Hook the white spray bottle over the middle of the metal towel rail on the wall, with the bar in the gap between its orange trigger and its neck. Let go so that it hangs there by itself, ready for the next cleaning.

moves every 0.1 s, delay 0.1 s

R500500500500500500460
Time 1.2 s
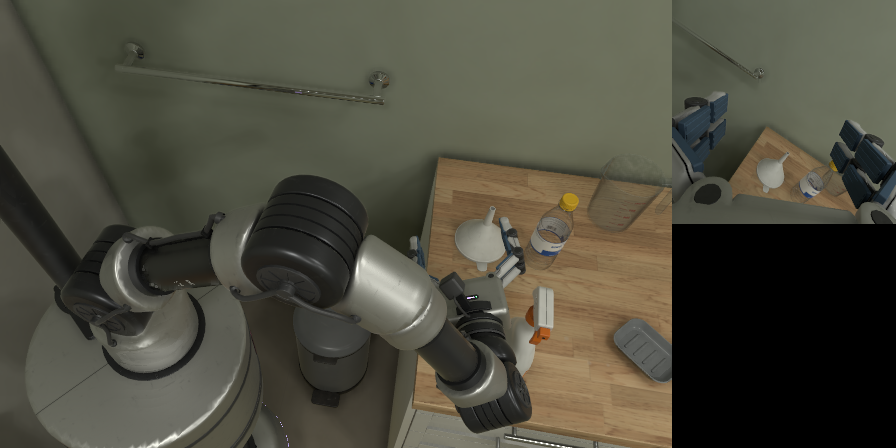C556 R551683366499513599595469505120e497616320

R501500500499500500460
R503501499497501501460
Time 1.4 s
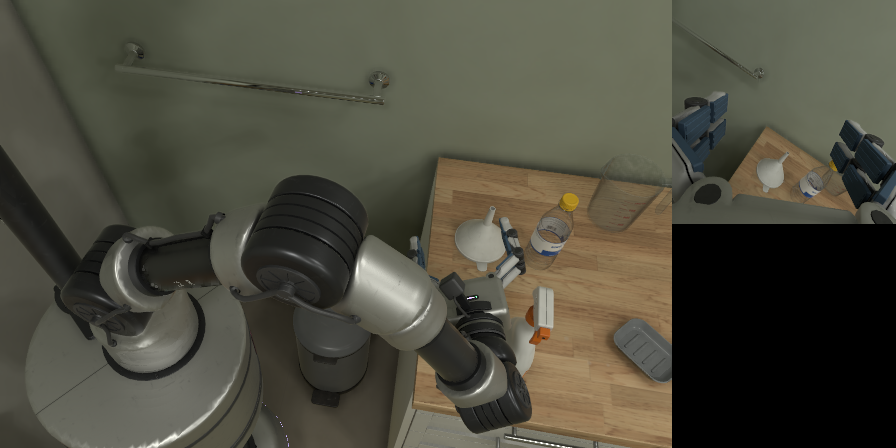C556 R551683365499513599595469505116e497616320

R506501498493502502460
R510502496488503502462
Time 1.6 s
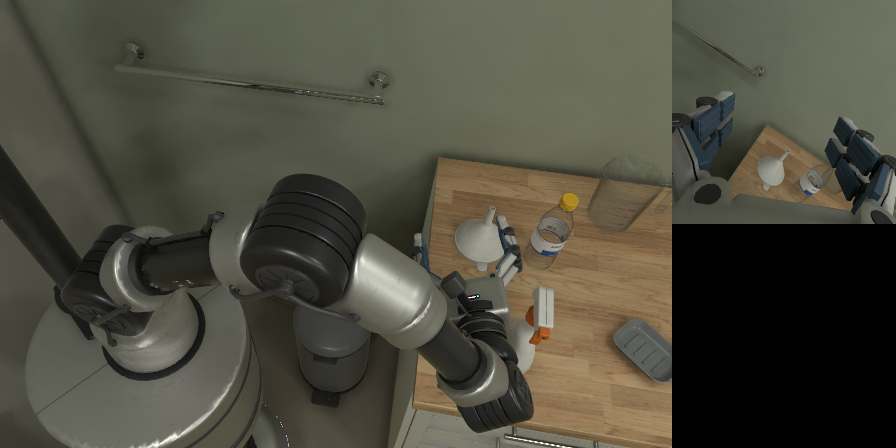C556 R552684365500517599595470505101e496615320

R513502495484504503500
R515503494481505504500
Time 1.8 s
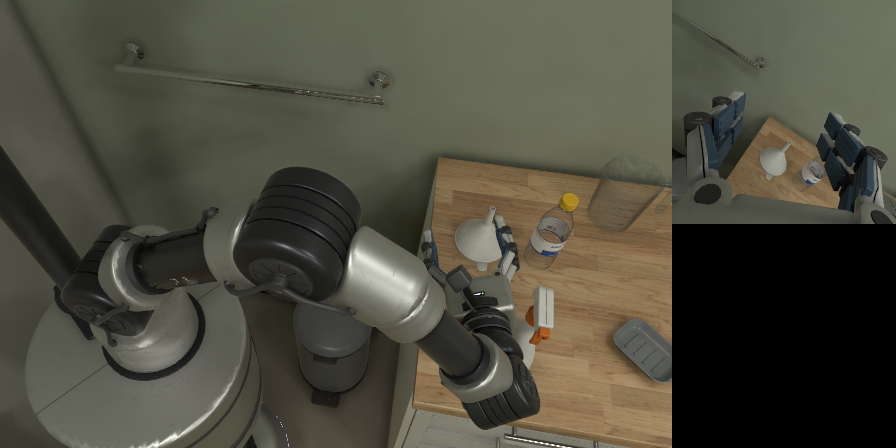C556 R554684364502527596596472505082e494613321

R517502494480506505500
R517502493479506504500
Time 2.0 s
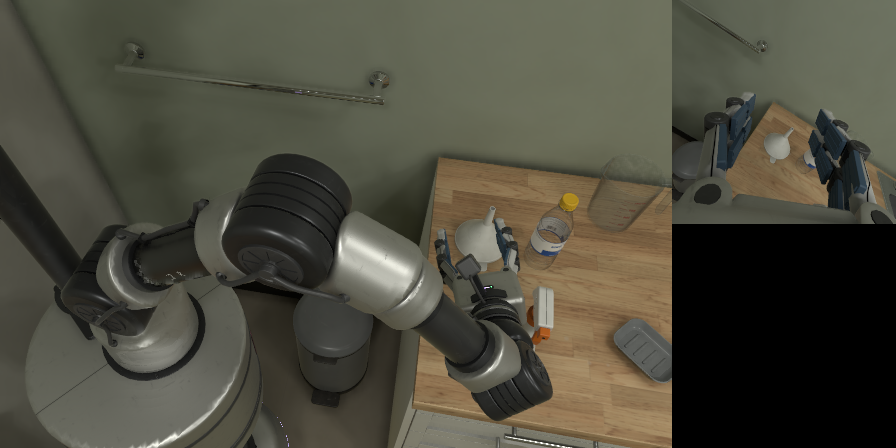C556 R557685363505539592597477505072e492610323

R517501493479506504500
R516502493479506504500
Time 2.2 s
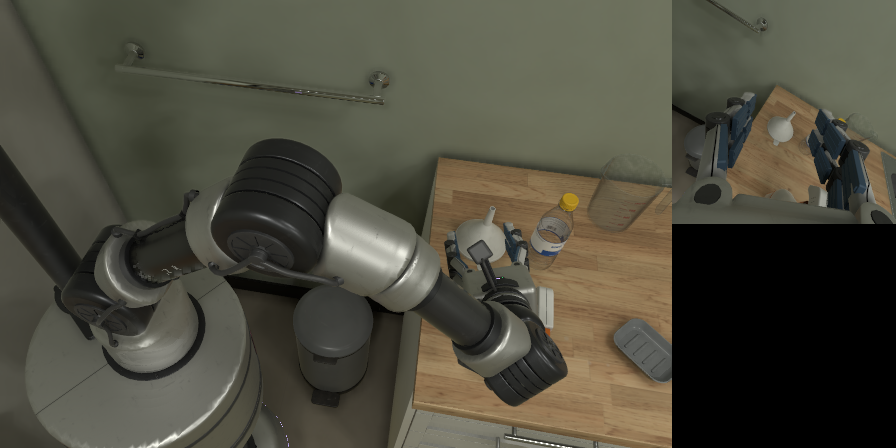C556 R561685361507555584598481504071e490607325

R517501493480506504500
R516501494480506504500
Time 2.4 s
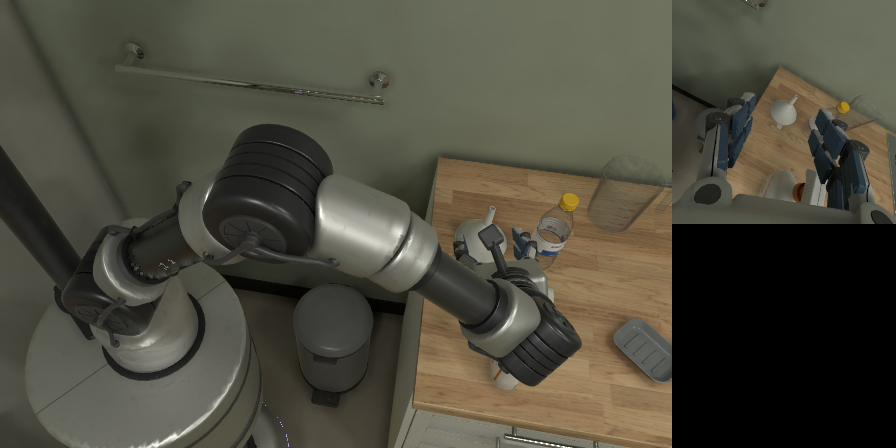C556 R564685360508563577599483503071e488606327

R516501493479506504500
R516501493479506504500
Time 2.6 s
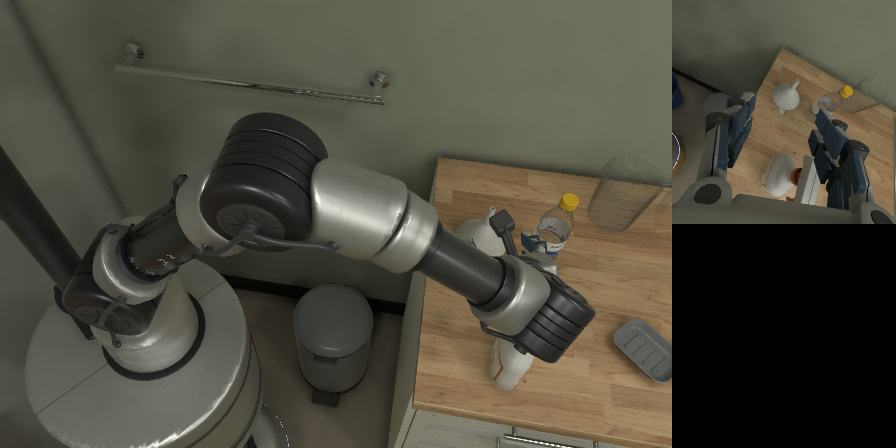C556 R567686359509573568599487501071e488604330

R516501493479506504500
R515502493480506505500
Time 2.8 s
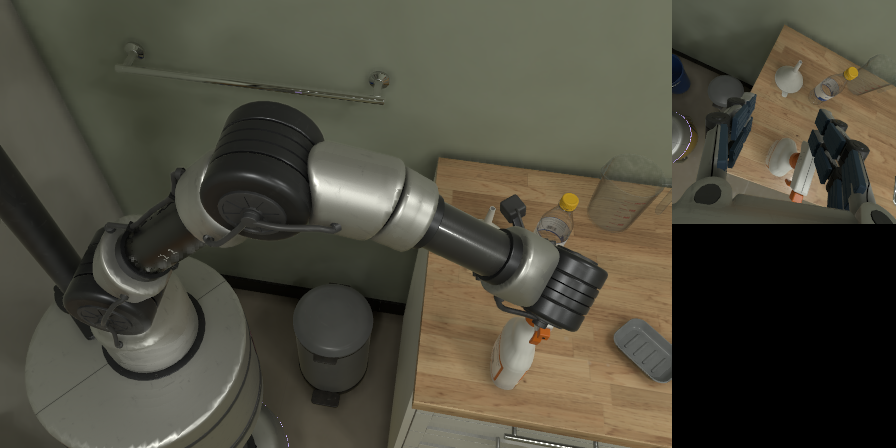C556 R570686357509582557599490499071e488604332

R515502494479506505500
R515503494480505504500
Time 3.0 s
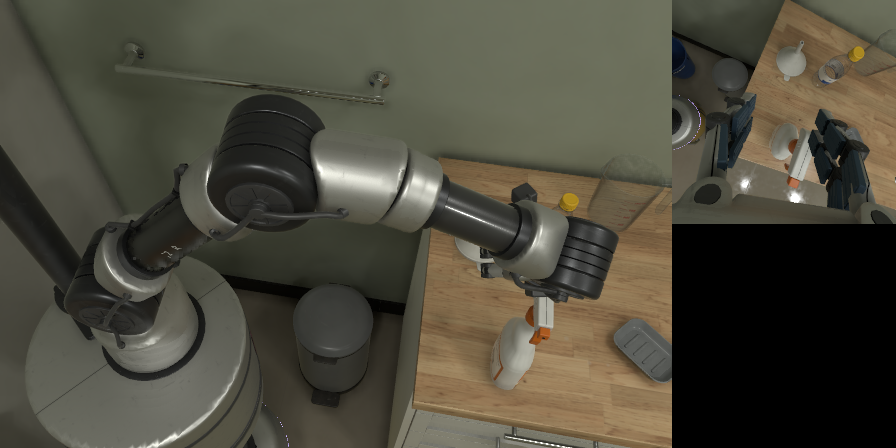C556 R573686356508589544600493496071e489605335

R515503494479505504500
R514504493480506504500
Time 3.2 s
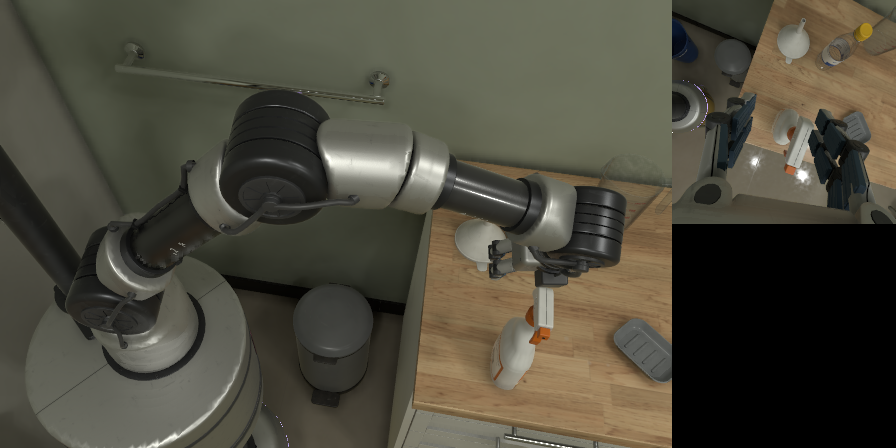C556 R576687355507595532600495494072e492607338

R514504493479506504500
R514505493479506504500
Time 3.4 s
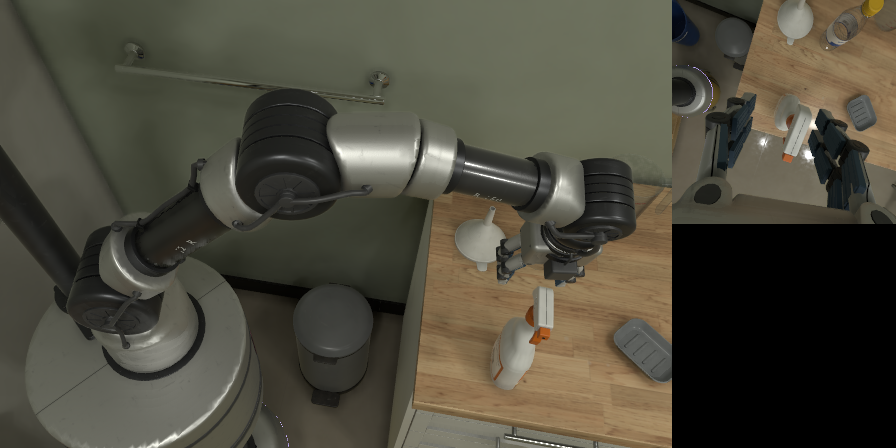C556 R578687353505598518599497490071e494610341

R513505494479505505500
R513506495480506505500
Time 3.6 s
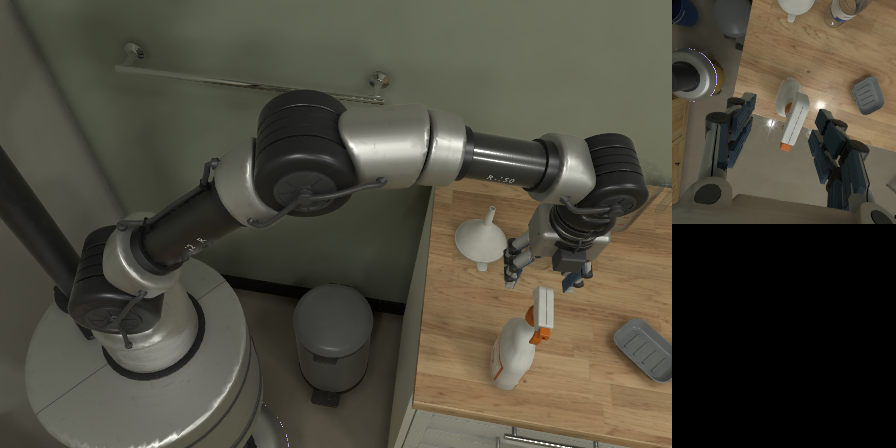C556 R581688352502600504599498487071e498614345

R512507495480506505500
R512508494479506504500
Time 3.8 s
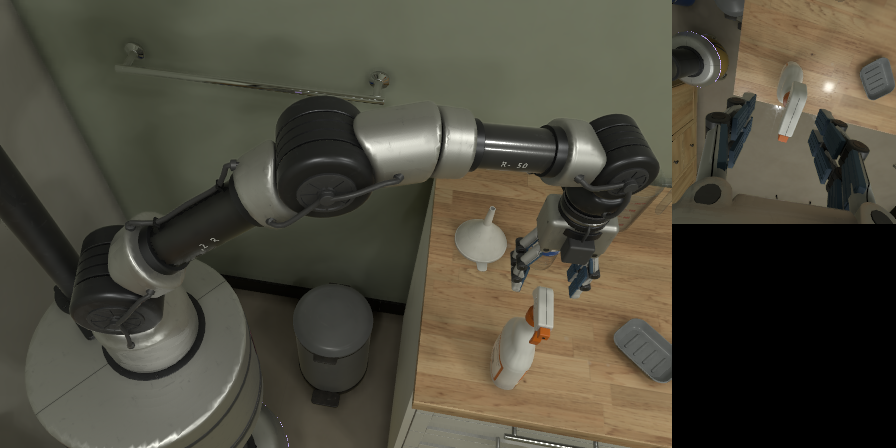C556 R583689351499600491599500483071e503620348

R511508495480505504500
R510508496482504504500
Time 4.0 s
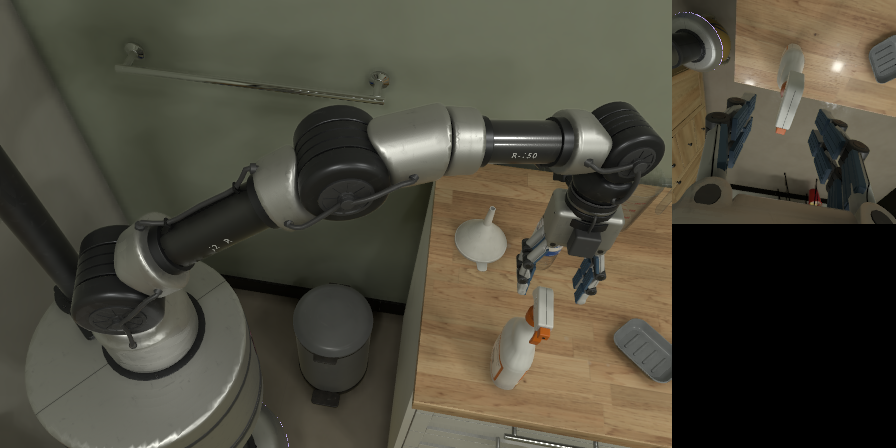C556 R586691350495597477598500479071e507628352

R507506497487503503500
R503505498491502502500
